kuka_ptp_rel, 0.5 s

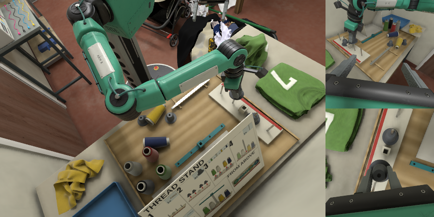R joints 81 36 -82 91 -110 82 49, 696 -173 127, 28 3 -96, 11 -99 0, 35. L joints 33 30 -24 132 -103 72 -16, 471 41 253, 22 -88 -41, -97 -21 -7, 110. Torso joints 623. Camera 704 -587 769, -35 30 -89, 86 49 -17

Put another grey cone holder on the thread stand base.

R: PTP_REL {A1 -1.31, A2 -0.37, A3 -0.30, A4 -1.21, A5 -0.15, A6 -1.13, A7 -0.63}
R: GRIP(0.2)
